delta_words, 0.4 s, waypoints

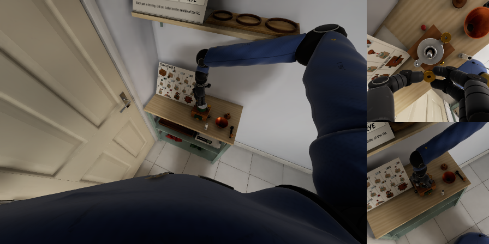R 110 740 634, 1 100 5, 32 5 -95, 15, tips 0 -20 158, 15 19 160, -15 17 159. Base. Camera 931, 0 86 52, 100 0 0

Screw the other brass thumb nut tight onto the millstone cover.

R left 9 down 35 away 41 tipnear 3 cw 1 tipleft 1 close 14t500506497i500493497m500496498 B500500500
